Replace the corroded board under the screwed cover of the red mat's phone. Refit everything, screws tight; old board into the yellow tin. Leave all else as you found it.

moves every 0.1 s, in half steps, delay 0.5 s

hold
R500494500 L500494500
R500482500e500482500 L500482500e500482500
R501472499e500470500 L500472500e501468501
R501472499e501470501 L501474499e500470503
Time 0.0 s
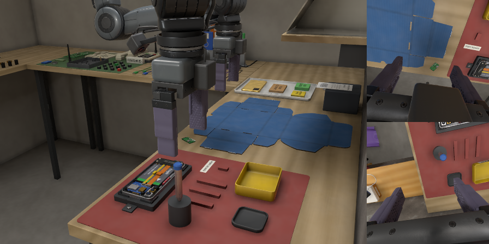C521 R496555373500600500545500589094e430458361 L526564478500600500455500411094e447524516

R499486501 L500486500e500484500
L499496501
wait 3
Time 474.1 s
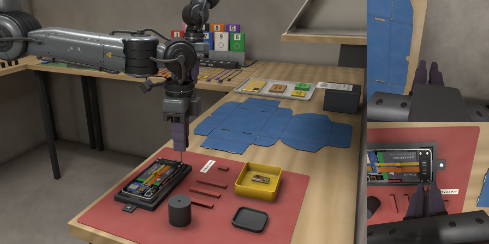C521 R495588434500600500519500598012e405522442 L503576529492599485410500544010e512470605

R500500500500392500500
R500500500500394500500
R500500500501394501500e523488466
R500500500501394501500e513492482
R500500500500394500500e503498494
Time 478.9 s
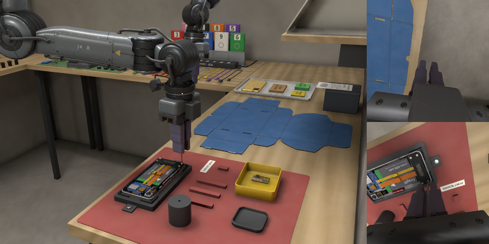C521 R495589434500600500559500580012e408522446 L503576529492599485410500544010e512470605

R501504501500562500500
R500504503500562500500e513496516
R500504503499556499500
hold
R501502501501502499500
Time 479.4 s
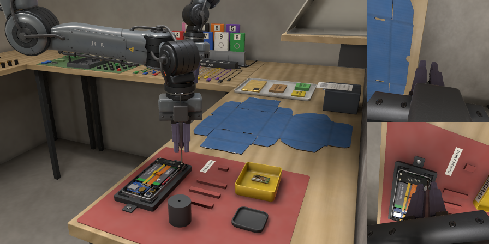C521 R495589434500600500600500496012e413521451 L503576529492599485410500544010e512470605

R501502501501494499500
hold
hold
hold
R501496501
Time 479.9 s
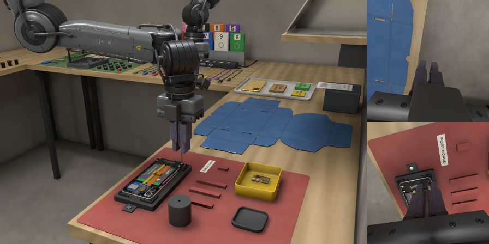C521 R495589434500600499588500452012e417520454 L503576529492599485410500544010e512470605

R499492501
R487492507500494500500
R472496514500488500500
R455498520500482500500
R448498524501478501500
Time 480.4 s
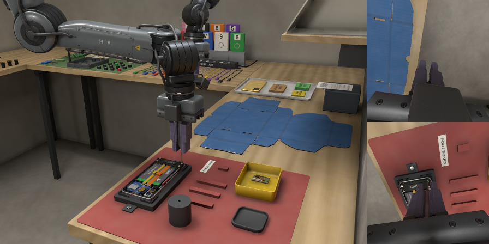C521 R495589434500600500589500454012e417520454 L503576529492599485410500544010e512470605

R453500521501480501500
R466500514500486500500
R483500509500492500500
R494500503
hold
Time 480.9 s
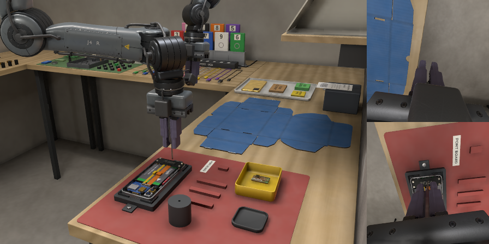C521 R487588437500600500593500464012e409521452 L503576529492598485410500544010e512470605

hold
hold
hold
hold
R501502501
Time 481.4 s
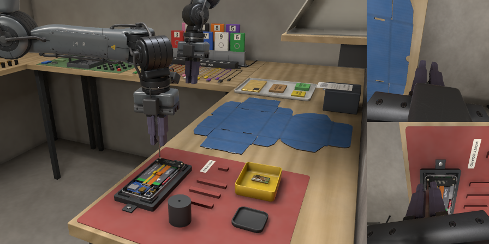C521 R481588440500600500596500473012e401523450 L503576529492599485410500544010e512470605

R503506503
R503506503
R500506500
R499504499
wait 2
R496502499
hold
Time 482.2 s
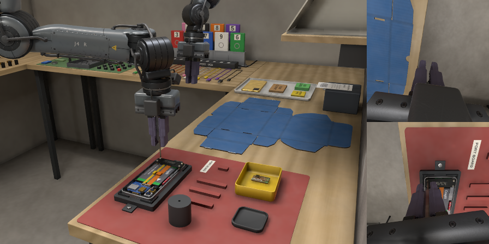C521 R482589441500600500596500473012e402522451 L503576529492599485410500544010e512470605

R496500499
hold
R500502500
R500504500
hold
hold
